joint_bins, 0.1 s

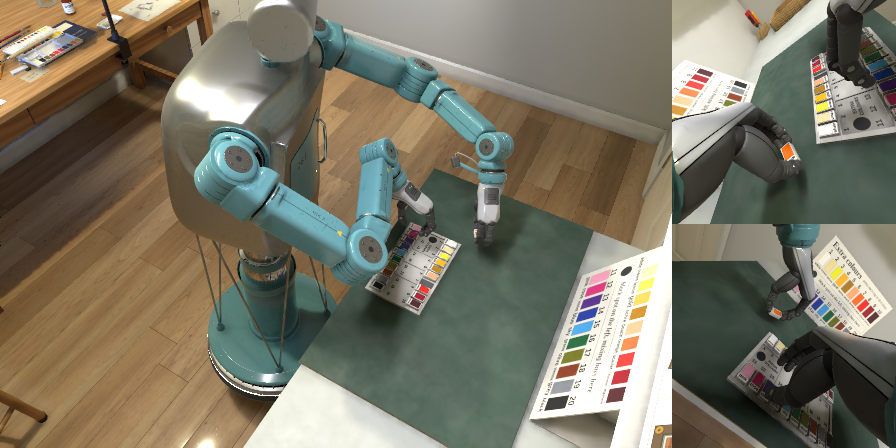R joints 63 4 -88 107 20 -111 104, 403 33 73, 0 0 -100, 97 -24 0, 37, tips 15 21 124, 21 73 125, 4 73 126. L joints 70 23 -73 68 88 -56 -41, 563 63 58, 0 0 -100, -26 97 1, 27, tips 15 -25 124, 21 -67 125, 5 -68 125. Torso joints 295. Base. Camera 446 -887 1102, -17 64 -75, 96 27 1

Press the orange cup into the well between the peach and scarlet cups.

131 148 130 148 132 131 122 117 128 128 128 128 128 128 128 128 128 128 130 121 148 101 135 176 33 128 129 128 128 128 128 128 127 128 128 128 128 128
